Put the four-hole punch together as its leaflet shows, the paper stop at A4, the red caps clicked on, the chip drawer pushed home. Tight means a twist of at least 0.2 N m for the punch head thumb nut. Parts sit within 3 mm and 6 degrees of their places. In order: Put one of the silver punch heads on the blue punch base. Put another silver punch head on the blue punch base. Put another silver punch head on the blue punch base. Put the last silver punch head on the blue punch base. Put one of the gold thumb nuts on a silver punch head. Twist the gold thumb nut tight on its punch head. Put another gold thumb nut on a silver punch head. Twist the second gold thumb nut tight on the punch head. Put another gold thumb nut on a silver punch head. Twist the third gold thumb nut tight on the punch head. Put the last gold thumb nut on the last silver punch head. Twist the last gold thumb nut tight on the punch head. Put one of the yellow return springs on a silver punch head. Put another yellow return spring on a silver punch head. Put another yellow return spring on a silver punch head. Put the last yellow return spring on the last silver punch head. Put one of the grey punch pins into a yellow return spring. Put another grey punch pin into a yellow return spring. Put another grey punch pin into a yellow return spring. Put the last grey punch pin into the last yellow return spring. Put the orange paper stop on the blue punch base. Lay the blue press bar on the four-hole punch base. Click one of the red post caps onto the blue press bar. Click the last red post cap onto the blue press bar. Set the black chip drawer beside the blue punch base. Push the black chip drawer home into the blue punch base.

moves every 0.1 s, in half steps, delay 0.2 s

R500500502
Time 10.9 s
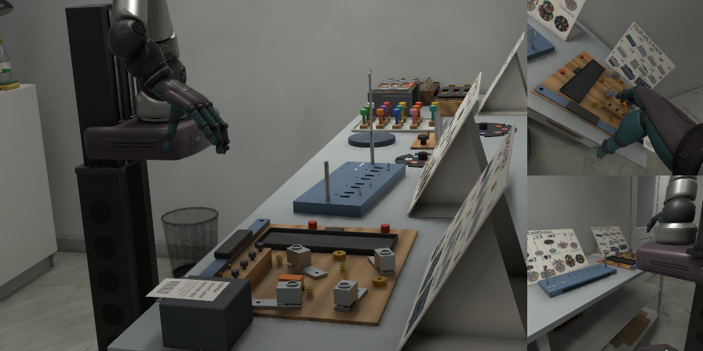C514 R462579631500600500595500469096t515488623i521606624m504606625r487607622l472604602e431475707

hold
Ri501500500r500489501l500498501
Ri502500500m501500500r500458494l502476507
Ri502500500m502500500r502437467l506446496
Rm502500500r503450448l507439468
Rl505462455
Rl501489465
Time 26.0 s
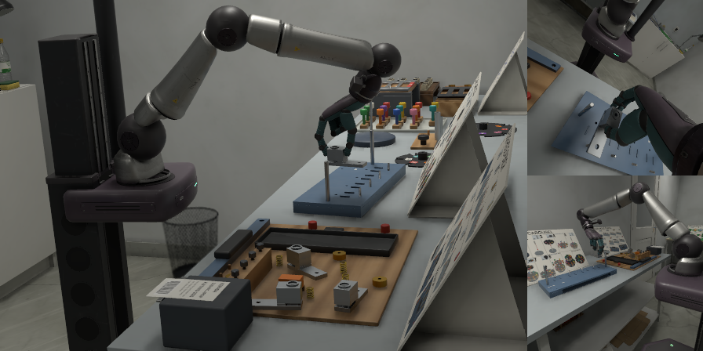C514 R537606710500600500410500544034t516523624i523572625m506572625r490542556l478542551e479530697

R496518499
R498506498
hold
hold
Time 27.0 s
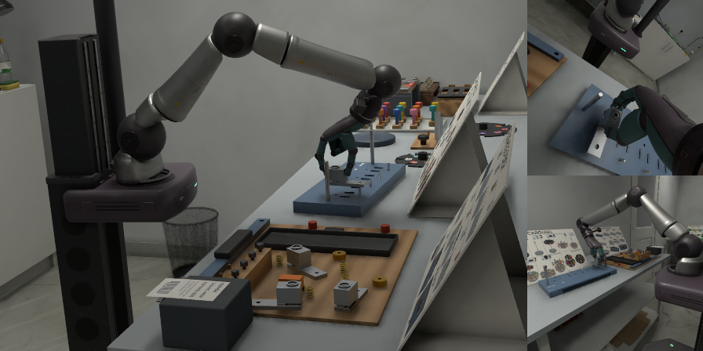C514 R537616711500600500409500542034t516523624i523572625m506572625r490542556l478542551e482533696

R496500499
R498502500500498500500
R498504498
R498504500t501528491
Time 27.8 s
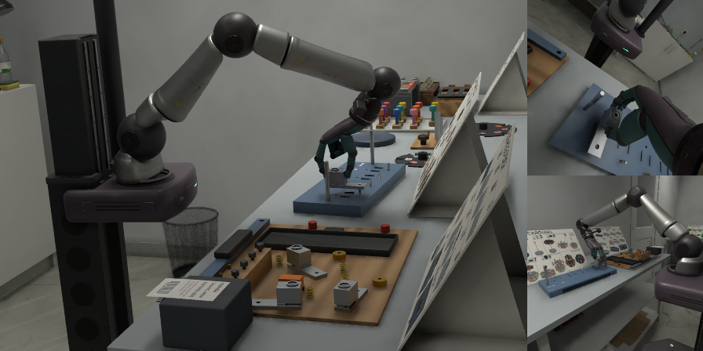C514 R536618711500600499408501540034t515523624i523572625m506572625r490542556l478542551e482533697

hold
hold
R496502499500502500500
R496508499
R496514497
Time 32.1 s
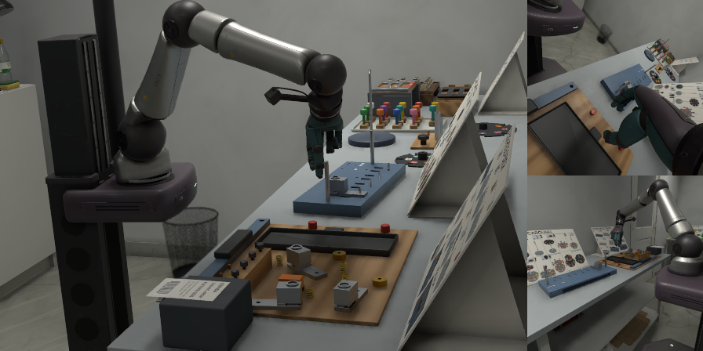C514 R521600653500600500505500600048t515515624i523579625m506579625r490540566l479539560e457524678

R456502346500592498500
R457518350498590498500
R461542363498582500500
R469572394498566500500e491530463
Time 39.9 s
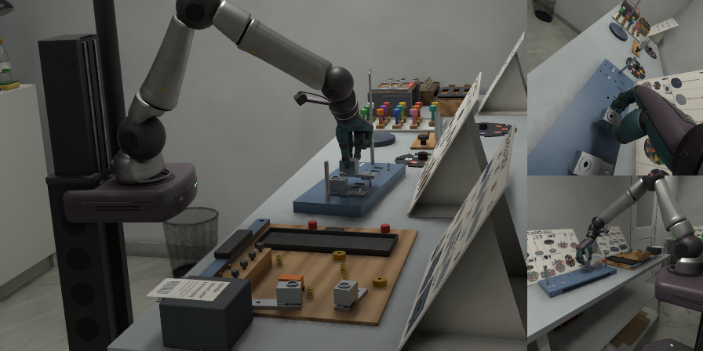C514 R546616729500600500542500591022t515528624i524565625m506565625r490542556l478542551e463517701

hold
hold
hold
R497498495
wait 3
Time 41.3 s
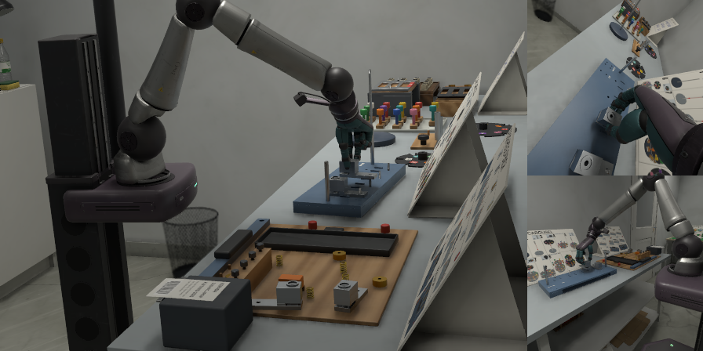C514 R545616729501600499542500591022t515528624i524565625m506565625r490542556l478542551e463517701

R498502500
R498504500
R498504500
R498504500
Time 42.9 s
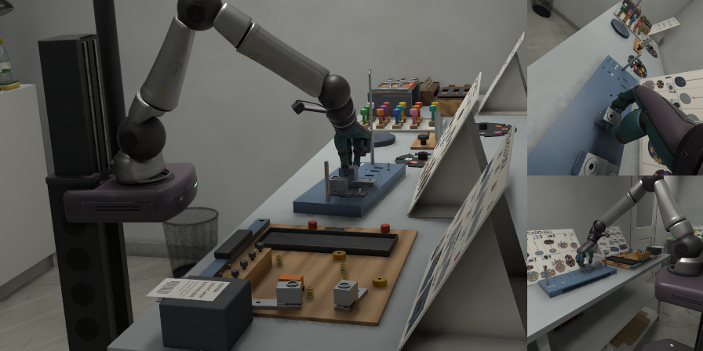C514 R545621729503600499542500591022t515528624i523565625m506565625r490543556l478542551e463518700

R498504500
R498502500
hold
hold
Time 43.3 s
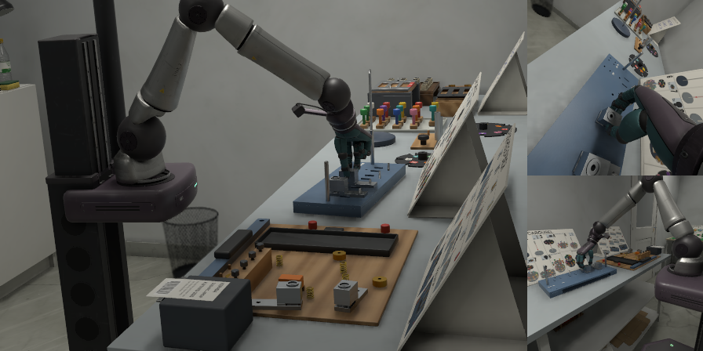C514 R545622729503600499542500591022t515528624i523565625m506565625r490543556l478542551e464518700

R498500500t502522493i499490497m499488495
Rt501508498i500497499m500496498
Rt500499500i500501500m500501500
Rt500497500i500503500m500503500
Rt500495500i500505500m500505500
Rt500493500i500508500m500508500r500499502l500500503
Rt500495500i500505500m500506500r500498506l500499503
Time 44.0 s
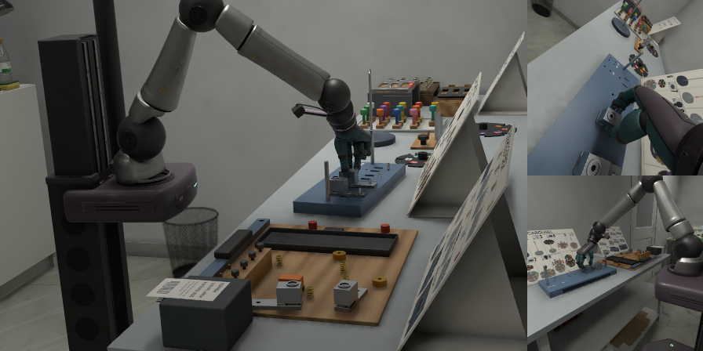C514 R545623729503600499542500591027t515525624i524567625m506567626r490543556l478542551e464518699

Rt500498500m500503500r500499504l501498506
Rl500499504
Rm500499500r500500502l500500503
Rl500500502
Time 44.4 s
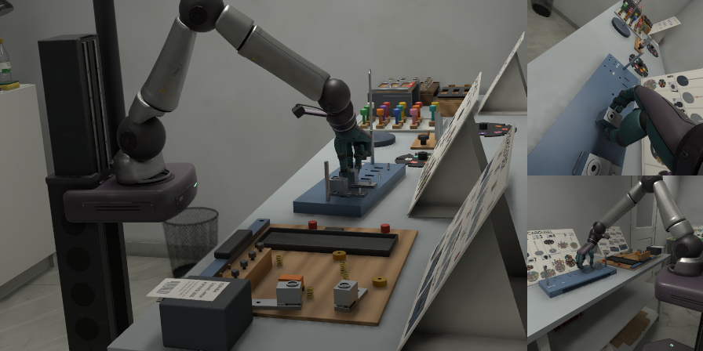C514 R545623729503600499542500591039t515520624i524573625m506574626r490541561l478540555e465518699

Rr500500502
R498494498r500500502
R496480497500502500500r500500502l500500501
R496462491
R494442468500510500500r500500502
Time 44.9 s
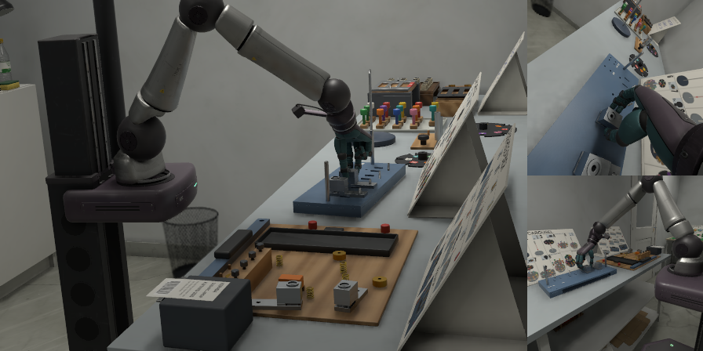C514 R545623729503600499542500591039t515520624i524573625m506573625r490541563l478540558e464518699

R492432439500516500500r500499501l501499501
R486444399502528500500r500499501
R482466368502536500500e459482492
R480488347502542500500
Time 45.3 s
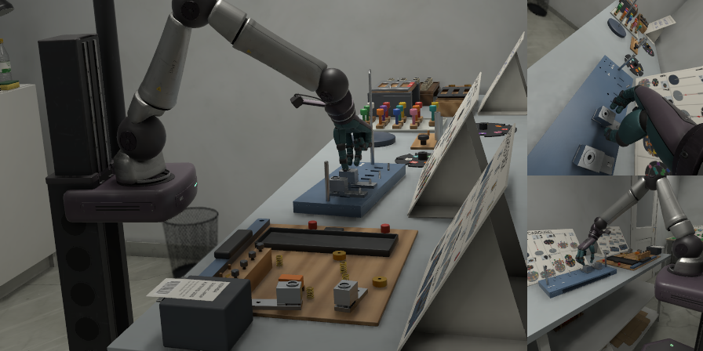C514 R545615725503600498546500589039t515520624i524573625m506573625r490541565l478540559e460515701

R480496339500544500500
R479498336500544500500
R479498336500544500500
R478500338500544500500
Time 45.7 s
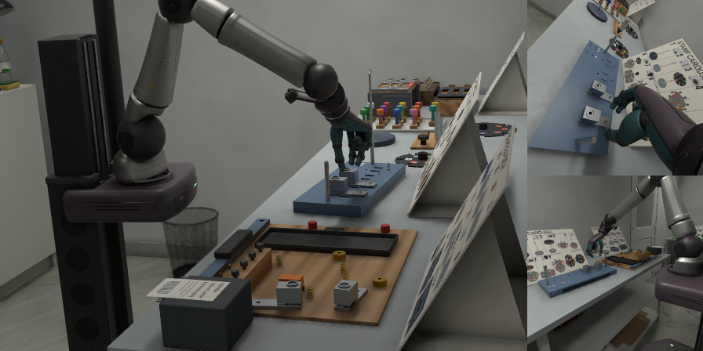C514 R542611702502600499564499576039t515520624i524573625m506573625r490540566l479539560e453513698

R480500339500544500500
R480500339500544500500
R480500339502544500500
R478498338500544500500
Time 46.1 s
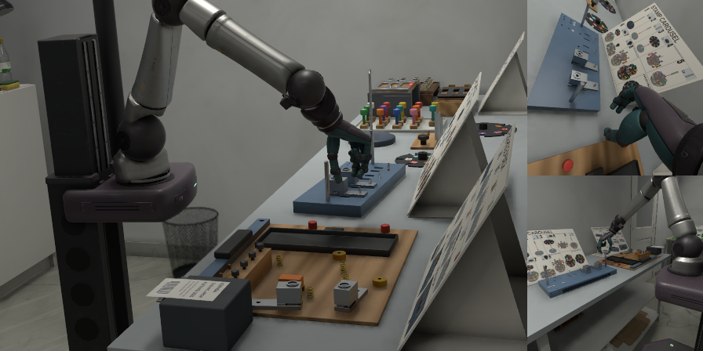C514 R539611675502600499582499558039t515520624i524573625m506573625r490540566l479539560e451514693

R478498340500546500500
R480498341500546500500
R480500341500544500500
R480500339500544500500
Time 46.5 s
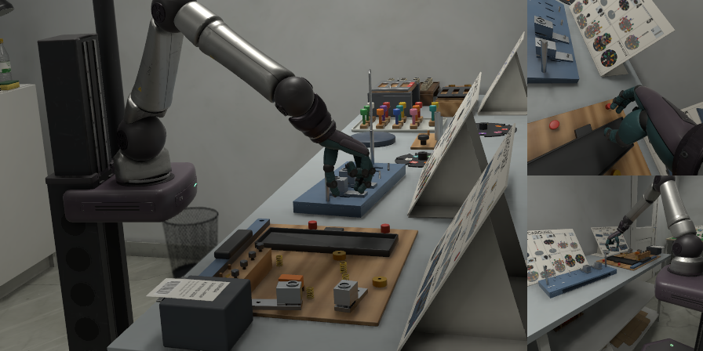C514 R536611648501600499594499535039t515520624i524573625m506573625r490540566l479539560e451517685

R480500339500544500500
R480498341500544500500e525548448
R480498341500544500500
R480498341500544500500
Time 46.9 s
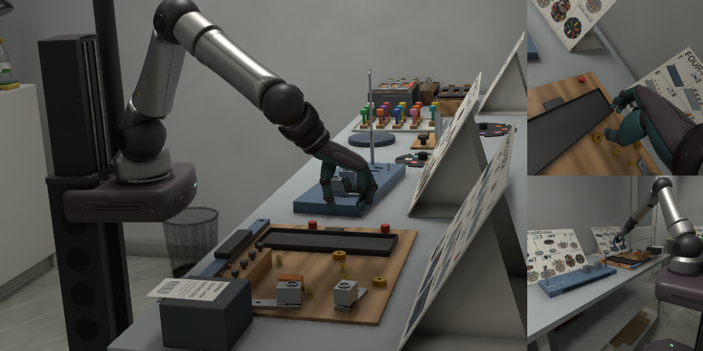C514 R533611621501600500600499510039t515520624i524573625m506573625r490540566l479539560e454523677

R480498341500544500500
R478500340498546500500
R479504343498544500500
R482520358498540500500
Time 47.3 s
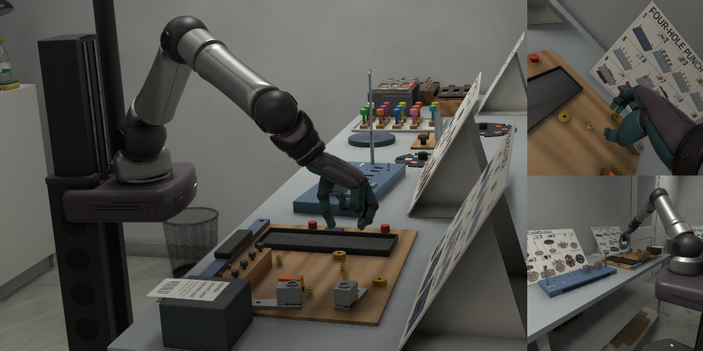C514 R529611594500600501599500484039t515520624i524573625m506573625r490540566l479539560e458533667

R485536376500534500500
R489548414500524500500
R492550449498516500500
R496538479
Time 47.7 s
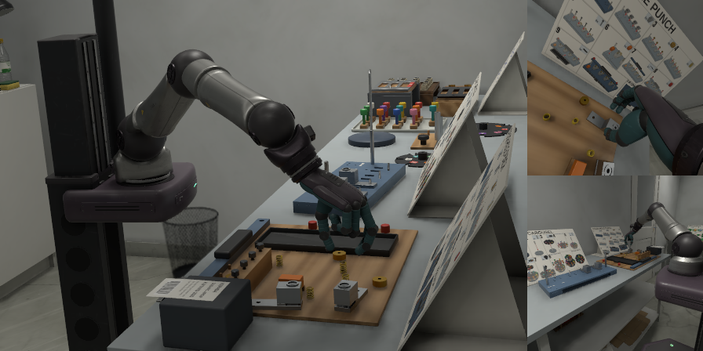C514 R526614569500600501592500462039t515520624i524573625m506573625r490540566l479539560e461550655

R499524496
R500512500
R500504502500500500500
hold
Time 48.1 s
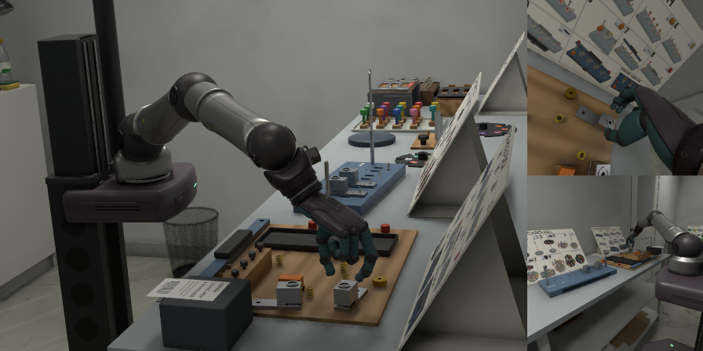C514 R526621562500600500589500455039t515520624i524573625m506573625r490540566l479539560e462559651

hold
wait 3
R499498504
R499498506
hold
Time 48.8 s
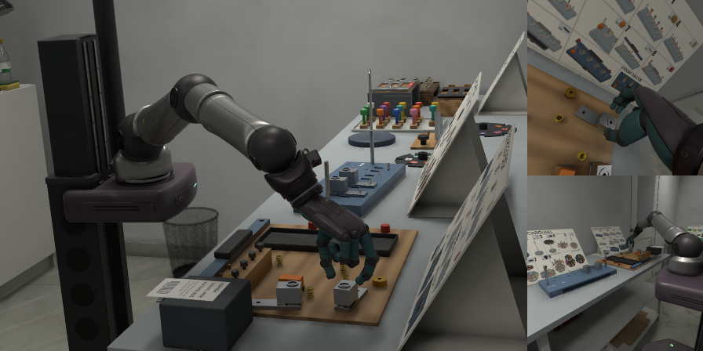C514 R526622562500600500589500455039t515520624i524573625m506573625r490540566l479539560e462559651

hold
hold
hold
R499510504
R499524504
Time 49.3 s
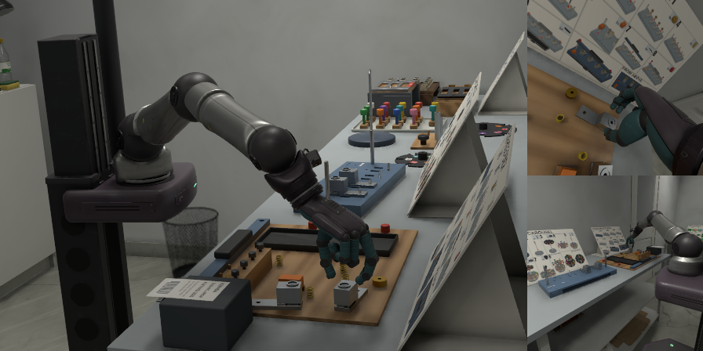C514 R526622563500600500589500455039t515520624i524573625m506573625r490540566l479539560e462559651

R499534504
R497534504
R497522504
R497512504
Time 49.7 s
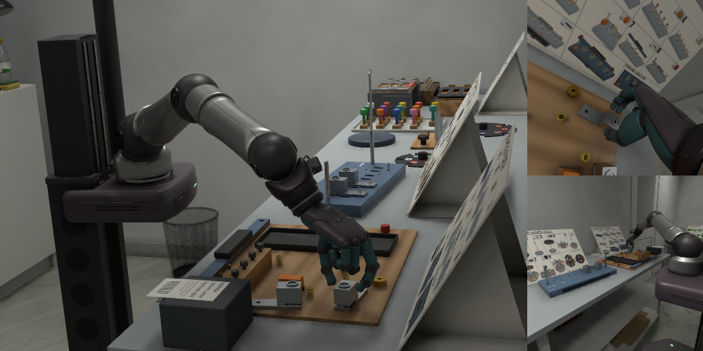C514 R526626563500600500589500455039t515520624i524573625m506573625r490540566l479539560e462559651

hold
hold
hold
Rt500505500i500496500m500495500
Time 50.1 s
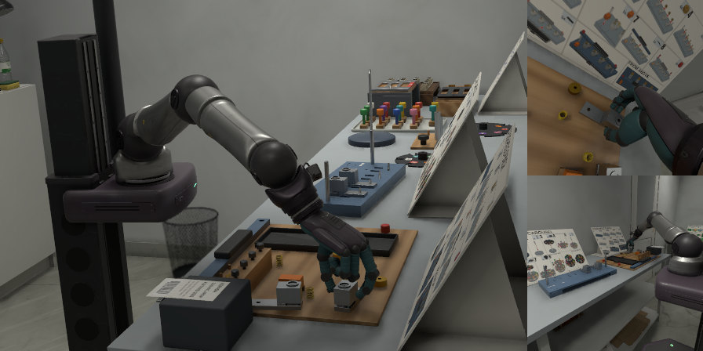C514 R526628563500600500589500455039t515520624i524573625m506573625r490540566l479539560e462560651

hold
Rt500505500i500496500m500495500
Rt500504500i500496500m500495500
Rt500504500i500496500m500495500
Rt500504500i500496500m500499500
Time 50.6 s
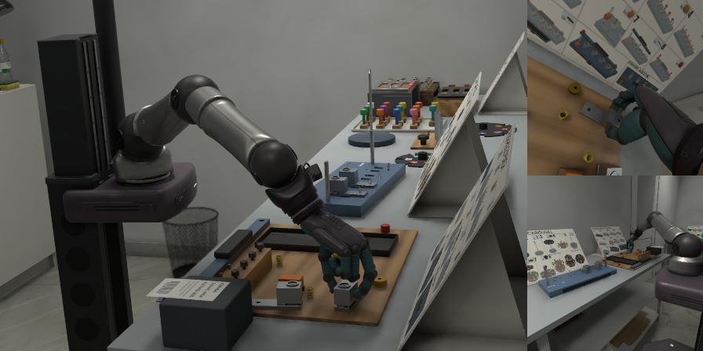C514 R526628563500600500589500455029t515525624i524569625m506568626r490540566l479539560e462560651

Rt500499500i500495500
Rt500507498i500498499m500495498l500500499
Rt501518495i499493498m500489496r500500498l500500498
Rt503529490i498488496m500485494r500500497l501500497
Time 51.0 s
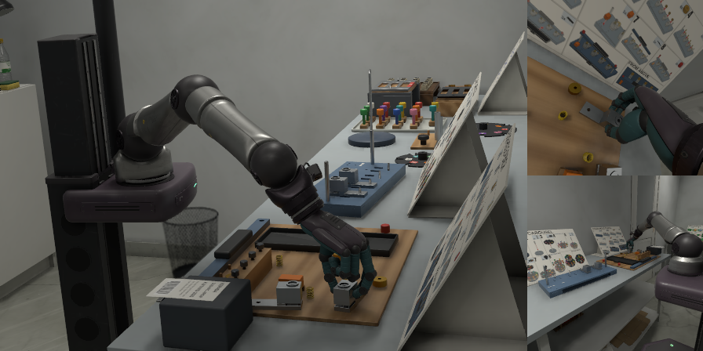C514 R526628563500600500589500455026t515525625i524566626m506567626r490540566l479539560e462560651

R498494502t503530489i498487496
R500480502t503530489i498487496m499485494r500500497l501500497
R499460504r500500497
R501426515500502500500l500500498
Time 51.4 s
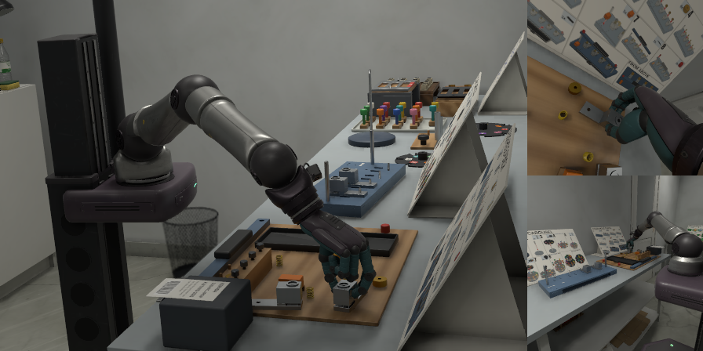C514 R526628563500600500589500455022t516528624i524565625m507565625r490540563l479539557e462560651

R504402531500506500500r500500497l500500498
R509392567500516500500e513392574
R514404601500524502500r500501497l500501498
R518432632500532500500
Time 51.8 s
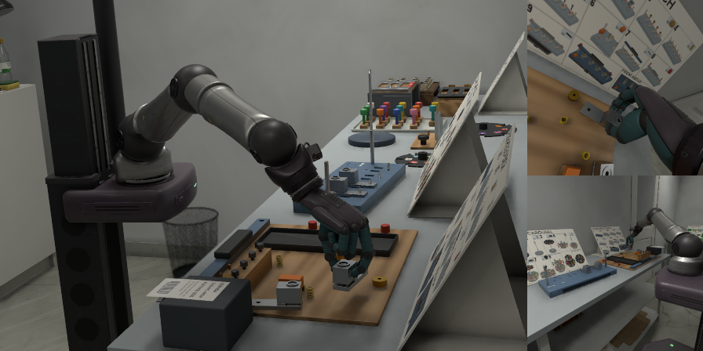C514 R526617566500600500589500454022t516528624i524565625m506565626r491540560l479539554e462555653

R518460649500536500500
R519484657500536500500r499501499l500501499
R520492659500538502500
R522496662500538502500
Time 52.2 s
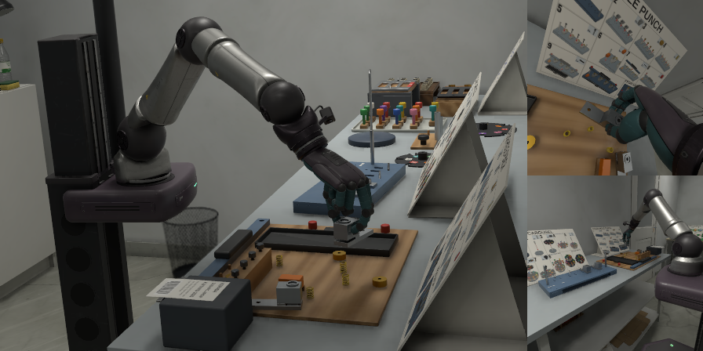C514 R530607587500600500579500439022t516528624i524565625m506565626r491541557l479540552e465533673

R522496662500538500500r500501499l500501499
R522496662500538500500e529472657
R520496659500538500500e528488661
R523496658500538502500e530502663
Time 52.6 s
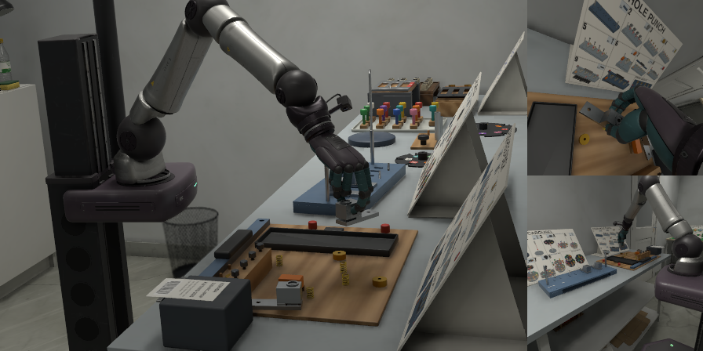C514 R534607613500600500564500423022t516528624i524565625m506565626r490542556l478541551e468521697

R523496658500538502500e524514662
R523496658500538502500e518524661
R525496658500538500500e512536658
R524496660500538500500
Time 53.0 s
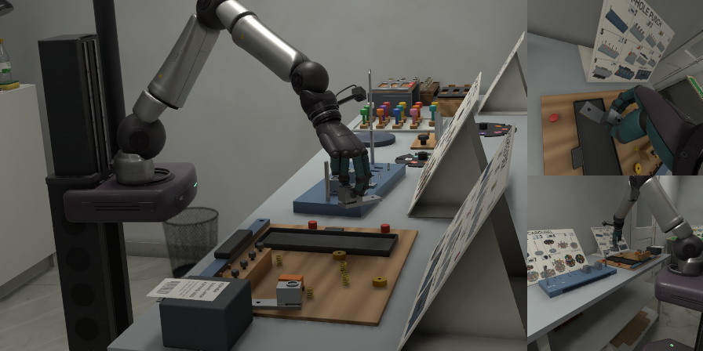C514 R537607639500600500545500411022t516528624i524565625m506565626r490542556l478542551e472520724

R524496660500538502500
R524496660500538502500
R523496658500538502500
R523498658500538502500
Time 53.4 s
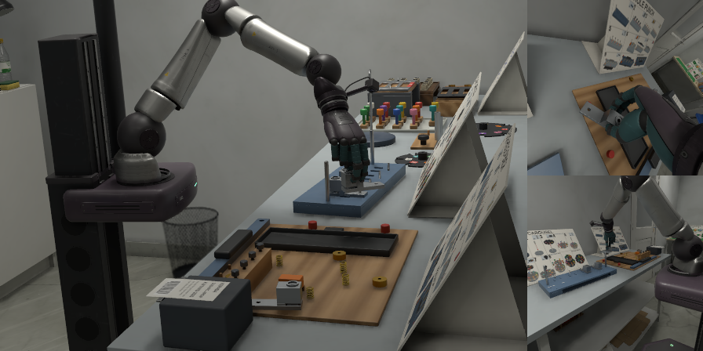C514 R541607666501600500525500403022t516528624i524565625m506565626r490542556l478542551e473526749

R523498658502538502500
R525498658502538500500
R525498658502538500500
R525498658500538502500
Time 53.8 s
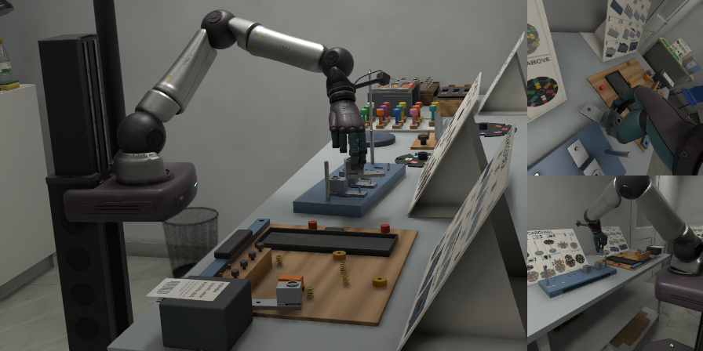C514 R545607692500600500503500400022t516528624i524565625m506565626r490542556l478542551e470535768

R525500658500538502500
R524500660502538502500e515562536
R523504658502538502500
R521514647502536502500
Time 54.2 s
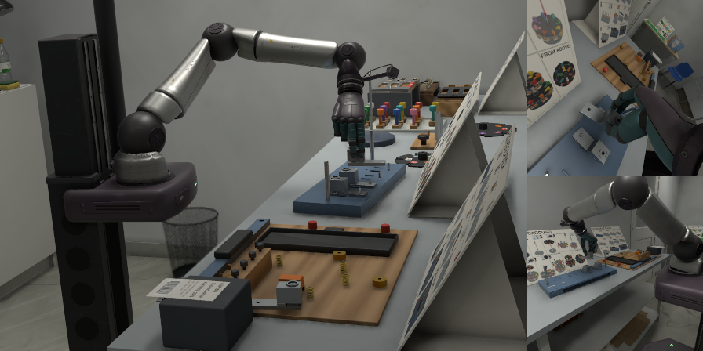C514 R550606718501600499481500402022t516528624i524565625m506565626r490542556l478542551e469543777

R517528628502532502500
R512540592502522502500
R507546557502514502500t501529489r500501500
R503538525
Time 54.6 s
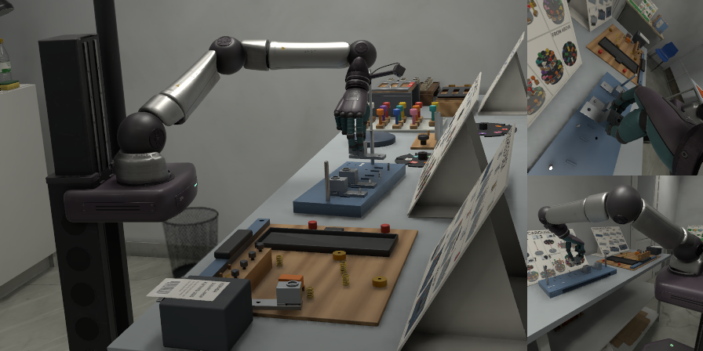C514 R553609742501600499462500408022t516528624i524565625m506565626r490542556l478542551e472553781

R500526508
R498512502
hold
hold
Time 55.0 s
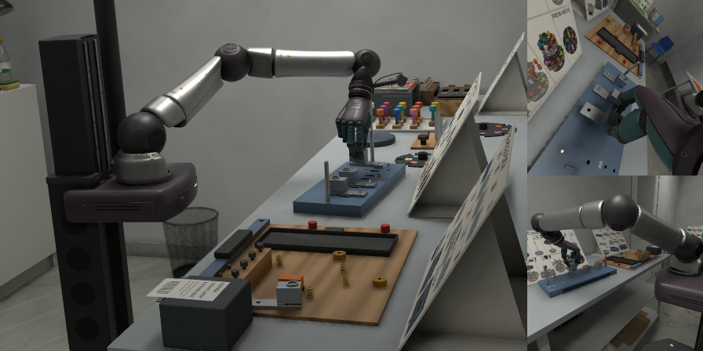C514 R554615747500600500458500409022t515528624i524565625m506565626r490543556l478542551e475558782

R498498498
R498498498
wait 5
R497496495
hold
hold
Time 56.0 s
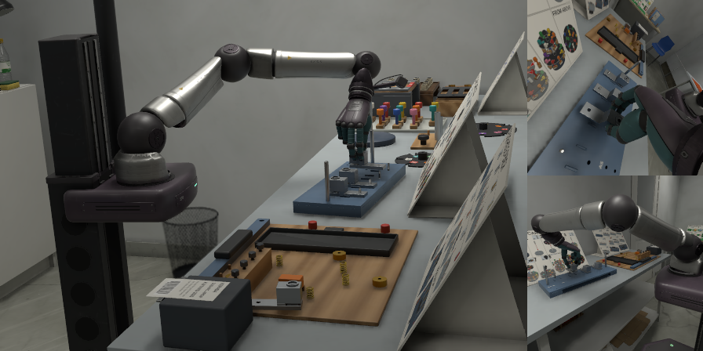C514 R554616747500600500458500409022t515528624i524565625m506565626r490543556l478542551e475558782

hold
hold
R496498497498500498500
R496500497497498495500
R496502497
